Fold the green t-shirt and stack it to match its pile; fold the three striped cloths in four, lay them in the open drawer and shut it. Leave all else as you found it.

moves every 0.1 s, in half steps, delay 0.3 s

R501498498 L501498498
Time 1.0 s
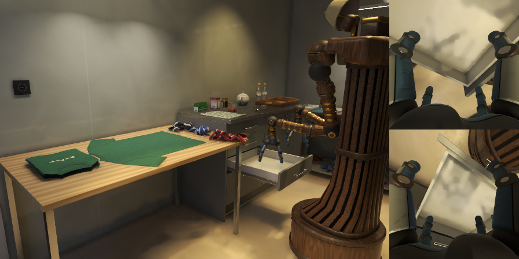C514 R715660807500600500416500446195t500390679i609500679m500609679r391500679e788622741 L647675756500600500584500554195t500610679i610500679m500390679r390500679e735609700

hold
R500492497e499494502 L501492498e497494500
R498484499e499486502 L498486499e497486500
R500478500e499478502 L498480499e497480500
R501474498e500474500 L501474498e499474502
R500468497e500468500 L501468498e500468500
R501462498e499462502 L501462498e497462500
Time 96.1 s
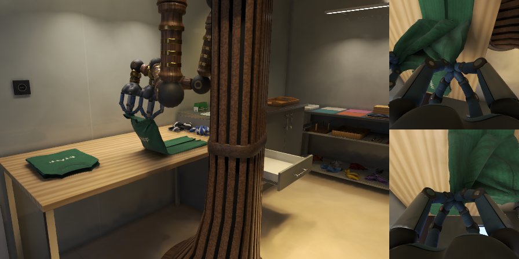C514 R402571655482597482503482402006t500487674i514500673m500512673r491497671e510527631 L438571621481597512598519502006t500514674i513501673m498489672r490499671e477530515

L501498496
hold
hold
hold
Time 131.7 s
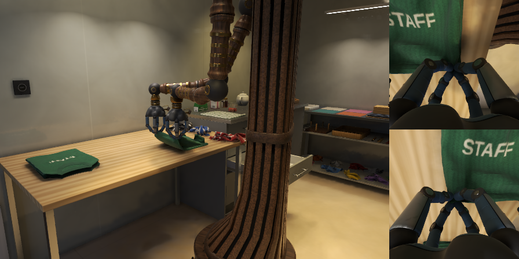C514 R437609691500600500501500400008t500485674i514499673m498513673r490503672e540522681 L473609656500600500600500501007t500513674i514499674m500486673r492502671e526530566

R500460500 L502462497
R500454500 L502456497
R500454500 L501456498
R500452500 L500456497
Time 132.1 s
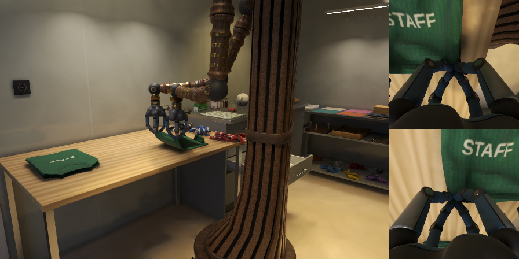C514 R437608691500600500501500400008t500485674i514499673m498513673r490503672e540522681 L473607656500600500600500501007t500513674i514499674m500486673r492502671e526530565

R500454500 L500456497
R498454499 L501458498
R497454500 L501456498
R499452502 L500456497
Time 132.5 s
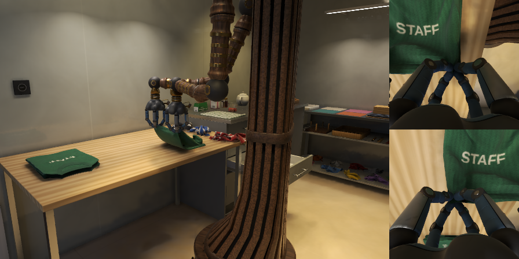C514 R437599690500600500502500400008t500485674i514499673m498513673r490503672e541522680 L473599655499600500600501501007t500513674i514499674m500486673r492502671e526530565

R500452500 L501456496
R500454500 L502456497
R500454500 L501456498
R500454500 L501458498
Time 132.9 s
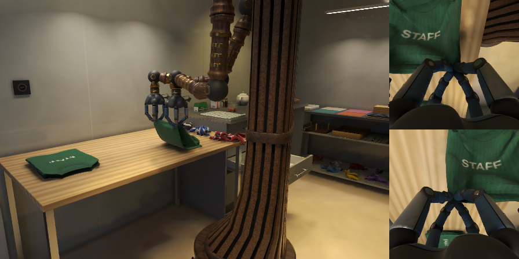C514 R437588690500600500501500400008t500485674i514499673m498513673r490503672e541522681 L473588655499600500600501501007t500513674i514499674m500486673r492502671e526530565

R500454500 L502458497
R500454500 L502456497
R501456498 L501458498
R501472498 L501474498
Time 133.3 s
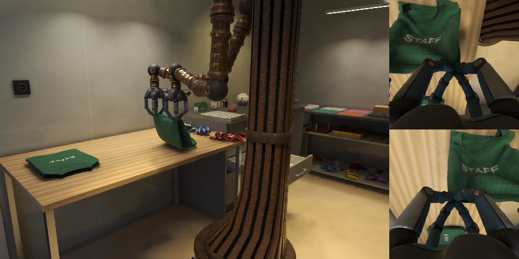C514 R437579690500600500501500400008t500485674i514499673m498513673r490503672e540522681 L473578655500600500600500501007t500513674i514499674m500486673r492502671e526530567

R500488500
hold
hold
hold
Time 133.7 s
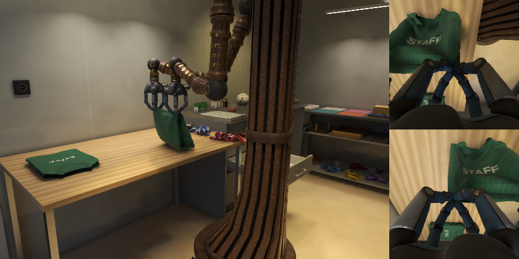C514 R436571690500600500501500400008t500485674i514499673m498513673r490503672e539521681 L472570654500600500600500501007t500513674i514499674m500486673r492502671e525530569

R502494501 L504496498
R500486500e493488495 L504488498e496488502
R500474500e493472495 L503476500e496474502
R501462498e496460499 L503464500e498462503
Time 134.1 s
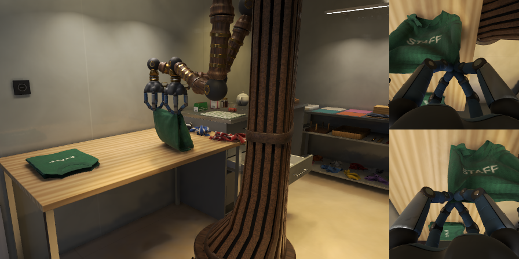C514 R436571690500600500501500400008t500485674i514499673m498513673r490503672e538521681 L472570654500600500600500501007t500513674i514499674m500486673r492502671e525530569

R503452500e494456501 L502454497e499458504
R503444500e493456503 L504444498e501458508
R500450500e493458503 L503450500e500460507
R500458500e494458501 L501460498e499460504
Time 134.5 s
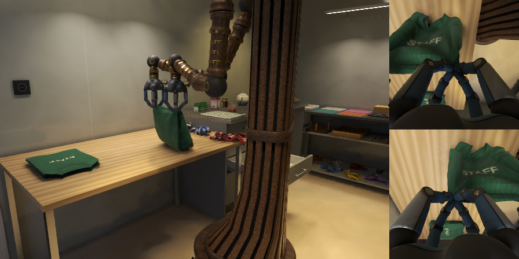C514 R436565690500600500501500400008t500485674i514499673m498513673r490503672e538516680 L472565654500600500600500501007t500513674i514499674m500486673r492502671e525525569

R500460500e494458501 L503462500e499460504
R501458498e496458502 L501460498e499460504
R503458500e496458502 L504460498e500460503
R503458500e496458499 L504460498e500460503
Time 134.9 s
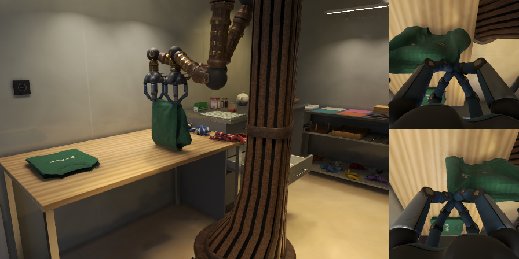C514 R436555690500600500501500400008t500485674i514499673m498513673r490503672e538507681 L473555654500600500600500501007t500513674i514499674m500486673r492502671e525515570

R501460498e496458499 L504460498e499460504
R501460498e496458502 L504460498e499460504
R502458501e496458502 L503460500e499460504
R502458501e494458501 L503460500e501460506
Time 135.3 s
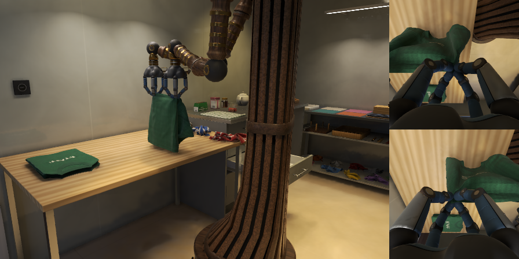C514 R436546690500600500501500400008t500485674i514499673m498513673r490503672e538498680 L472546654500600500600500501007t500513674i514499674m500486673r492502671e525506570

R501462498e496458502 L503464500e500460503
R503470500e497458500 L501472498e500460500
R502484501e497474500 L504484498e500474500
hold
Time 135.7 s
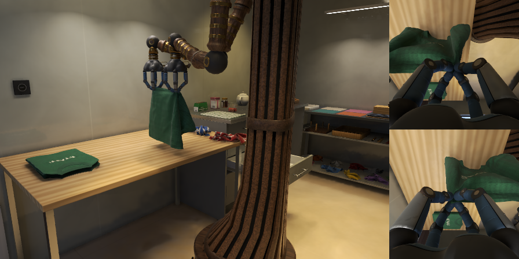C514 R436537690500600500501500400008t500485674i514499673m498513673r490503672e538489680 L473537655500600500600500501007t500513674i514499674m500486673r492502671e525497570

hold
hold
hold
hold
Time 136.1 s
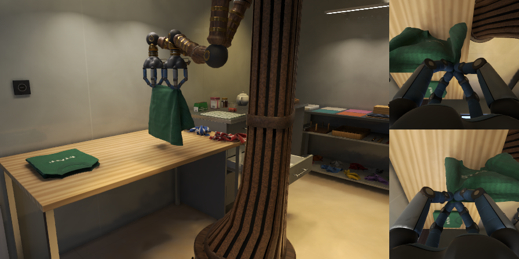C514 R436533690500600500501500400008t500485674i514499673m498513673r490503672e538484680 L472533654500600500600500501007t500513674i514499674m500486673r492502671e525492569

hold
R513492499499510502500 L501494488499510502500
R520488499497520505500 L498490479498520503500
R523488502497522505500 L496490475496522502500
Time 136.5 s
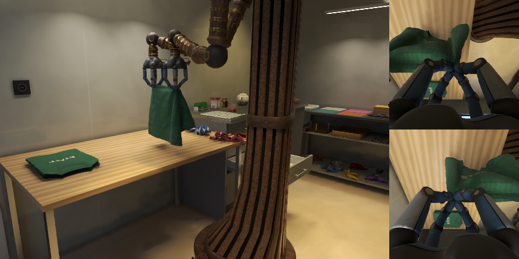C514 R436533690500600500501500400008t500485674i514499673m498513673r490503672e538484680 L472533654500600500600500501007t500513674i514499674m500486673r492502671e525492569

R527490504497522505500 L497492476495522504500
R527490504497524505500 L495492479497522505500
R528492502497524505500 L494492481497522505500
R528490502497522505500 L492492480497522505500
